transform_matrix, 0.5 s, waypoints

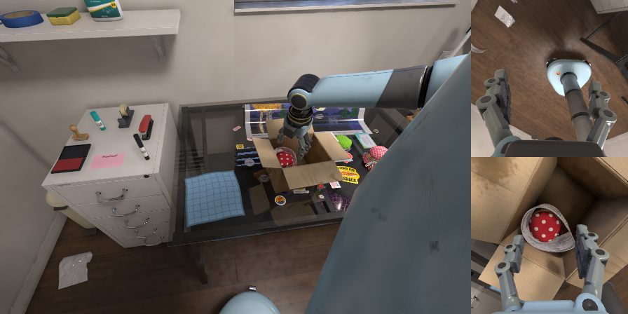R 249 -552 157, 2 -17 -99, -99 11 -4, 73. L 500 241 349, 0 0 -100, 0 -100 0, 104. Camera 118 -63 642, 40 -53 -75, -80 -60 0
right matrix: -0.115 -0.993 0.021 0.249 -0.979 0.110 -0.171 -0.552 0.167 -0.040 -0.985 0.157; gripper: 0.073
left matrix: 1.000 0.000 0.000 0.500 0.000 -1.000 0.001 0.241 0.000 -0.001 -1.000 0.349; gripper: 0.104

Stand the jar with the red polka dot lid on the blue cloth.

right matrix: -0.131 -0.991 -0.014 0.251 -0.982 0.132 -0.136 -0.554 0.137 -0.004 -0.991 0.118
left matrix: 1.000 0.000 0.000 0.500 0.000 -1.000 0.000 0.241 0.000 0.000 -1.000 0.349
